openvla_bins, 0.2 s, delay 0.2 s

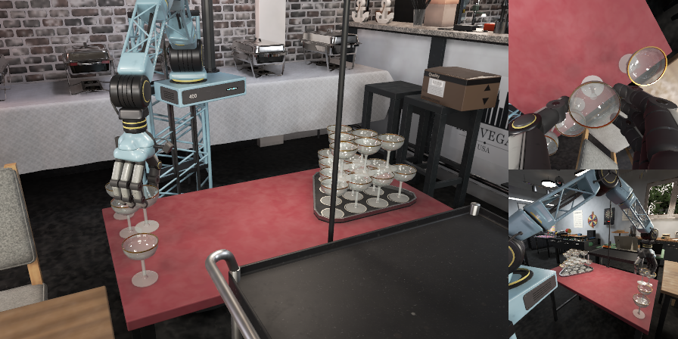R -305 61 1159, 1 93 38, -34 36 -87, 80, tips 0 -50 176, 30 43 179, 0 53 178, -30 44 178. Base. Camera 689, -1 -92 -39

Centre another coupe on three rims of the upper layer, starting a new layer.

161 111 137 128 129 129 109 128 128 128 128 128 128 128 128 128 128 128 128 128 128 128
